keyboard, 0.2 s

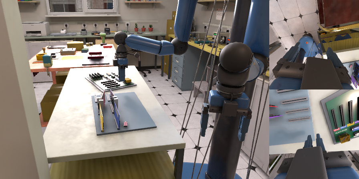R -73 382 1143, 0 100 0, -29 0 96, 18. L 253 343 526, -1 100 -1, -98 -1 21, 94. Base. Camera 477, 0 37 93, 100 0 0

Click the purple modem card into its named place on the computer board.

R> a3 r3 s17 q8
